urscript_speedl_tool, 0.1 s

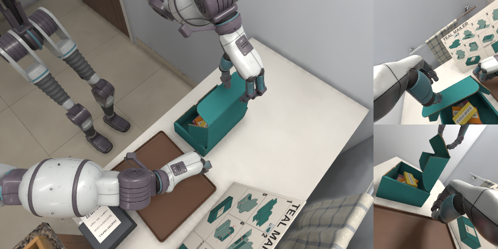R 31 759 218, 34 93 16, 85 -37 38, 0, tips 21 49 153, 30 64 155, 6 64 154. L 137 543 381, 3 100 -2, -72 4 69, 40, tips 22 -28 154, 30 -88 155, 6 -88 154. Base. Camera 820, 0 89 45, 100 0 0

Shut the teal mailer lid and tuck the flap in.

speedl(in_tool([0.080, 0.033, -0.094, -0.09, -0.05, 0.08]), a=5) # right
rq_move(255) # right
set_thumb([0.000, 0.000, 0.000]) # right
set_index([0.000, 0.000, 0.000]) # right
set_middle([0.000, 0.000, 0.000]) # right
speedl(in_tool([0.007, 0.029, 0.060, 0.00, 0.00, 0.00]), a=5) # left
rq_move(170) # left
set_thumb([0.000, 0.000, 0.000]) # left
set_index([0.000, 0.000, 0.000]) # left
set_middle([0.000, 0.000, 0.000]) # left
set_base([0.000, 0.000, 0.00])
